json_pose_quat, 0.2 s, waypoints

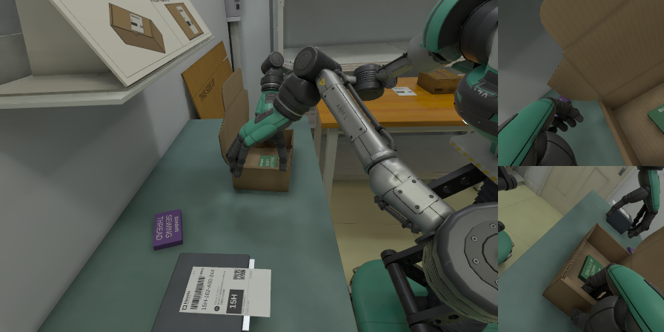R 506 -231 834, 3 3 -100, 3 100 3, 3, tips 16 40 122, 20 59 125, 4 59 124, -13 58 121, -28 58 109. L 534 24 898, -1 -1 -100, -100 1 1, 76, tips 15 -1 125, 21 -92 126, 4 -93 126, -13 -93 122, -27 -92 108. Base. Camera 496 498 1201, 11 -84 -54, -99 -9 -7
{"right": {"position": [0.506, -0.231, 0.834], "rotation": [0.013, 0.018, 1.000, 0.017], "gripper": 0.003, "thumb": [0.016, 0.040, 0.122], "index": [0.020, 0.059, 0.125], "middle": [0.004, 0.059, 0.124], "ring": [-0.013, 0.058, 0.121], "little": [-0.028, 0.058, 0.109]}, "left": {"position": [0.534, 0.024, 0.898], "rotation": [0.007, 0.704, -0.710, 0.000], "gripper": 0.076, "thumb": [0.015, -0.001, 0.125], "index": [0.021, -0.092, 0.126], "middle": [0.004, -0.093, 0.126], "ring": [-0.013, -0.093, 0.122], "little": [-0.027, -0.092, 0.108]}, "base": [0.000, 0.000, 0.000]}

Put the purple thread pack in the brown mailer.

{"right": {"position": [0.506, -0.231, 0.832], "rotation": [0.013, 0.018, 1.000, 0.016], "gripper": 0.001, "thumb": [0.016, 0.068, 0.108], "index": [0.020, 0.040, 0.117], "middle": [0.005, 0.052, 0.121], "ring": [-0.012, 0.056, 0.120], "little": [-0.027, 0.057, 0.109]}, "left": {"position": [0.570, 0.096, 0.885], "rotation": [0.005, 0.767, -0.642, -0.002], "thumb": [0.015, -0.002, 0.125], "index": [0.021, -0.092, 0.125], "little": [-0.027, -0.094, 0.107]}, "base": [0.000, 0.001, 0.000]}
